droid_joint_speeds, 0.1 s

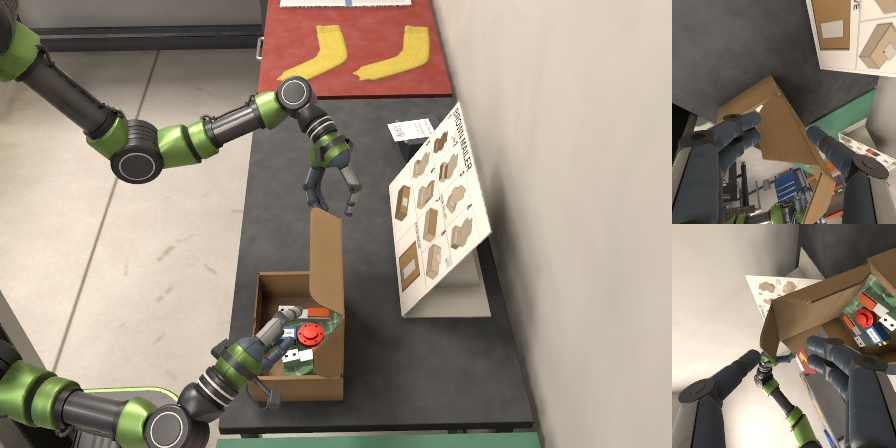R joints 19 -5 101 114 -61 99, 573 -163 270, 60 76 -26, -35 -4 -93, 50, tips 0 -35 146, 12 33 147, -12 33 147. L joints 11 24 85 56 -76 144, 662 171 216, 5 -50 -86, 79 -50 34, 50, tips 0 34 146, 12 -33 146, -12 -33 147. Torso joints 697. Base. Camera 635 -803 1151, 2 70 -71, 100 -4 -1

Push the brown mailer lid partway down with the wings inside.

[0.06, 0.59, -0.17, -1.21, -0.33, 1.18, 0.60, 0.000, 0.000, 0.000, 0.000, 0.000, 0.000, 0.000, 0.000, 0.000, 0.00, 0.00, 0.01, 0.00, 0.00, 0.00, 0.60, 0.000, 0.000, 0.000, 0.000, 0.000, 0.000, 0.000, 0.000, 0.000, 0.000, 0.000, 0.000, 0.00]
